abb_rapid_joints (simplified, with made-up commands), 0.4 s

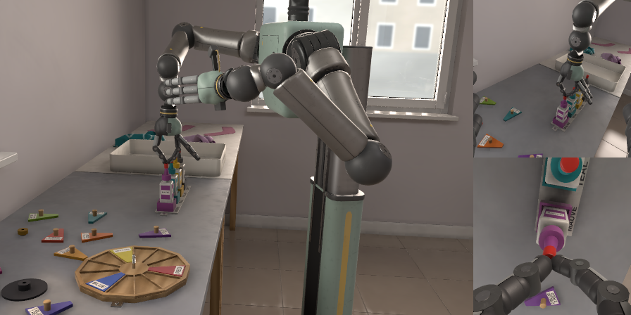R joints 101 40 -117 122 -68 -4 -11, 429 -183 186, 2 1 -100, -100 0 -2, 0, tips 0 -9 145, 23 100 132, 0 6 147, -23 102 129. L joints -16 47 47 136 -69 38 158, 378 226 463, 33 -93 -16, -94 -34 4, 126, tips 0 76 145, 23 -74 147, 0 -74 147, -23 -74 147. Torso joints 845. Base. Camera 518 1470 585, -19 -95 -23, -98 19 4
T_ROB_R: MoveAbsJ [101.0,40.4,-116.9,122.0,-68.0,-4.4,-11.1], v10, fine, tool0;
T_ROB_R: g_MoveTo 0.0;
T_ROB_R: Set_thumb [0.0,-8.9,144.7];
T_ROB_R: Set_index [23.0,99.8,131.7];
T_ROB_R: Set_middle [0.0,6.0,146.8];
T_ROB_R: Set_ring [-23.0,102.3,129.2];
T_ROB_L: MoveAbsJ [-15.7,46.8,46.8,136.2,-69.0,38.4,157.5], v10, fine, tool0;
T_ROB_L: g_MoveTo 126.1;
T_ROB_L: Set_thumb [0.0,75.7,144.9];
T_ROB_L: Set_index [23.0,-74.1,146.5];
T_ROB_L: Set_middle [0.0,-74.1,146.5];
T_ROB_L: Set_ring [-23.0,-74.1,146.5];
Set_torso [844.8];
Set_base [0.0,0.0,0.0];

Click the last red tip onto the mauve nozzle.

T_ROB_R: MoveAbsJ [99.4,40.0,-117.5,120.6,-67.1,-5.5,-12.1], v20, fine, tool0;
T_ROB_R: Set_thumb [0.0,27.7,117.4];
T_ROB_R: Set_index [23.0,93.7,136.6];
T_ROB_R: Set_middle [0.0,-44.8,97.9];
T_ROB_R: Set_ring [-23.0,95.3,135.2];
T_ROB_L: MoveAbsJ [-15.4,47.1,46.2,135.9,-68.8,38.1,157.6], v10, fine, tool0;
Set_base [0.0,0.1,0.0];
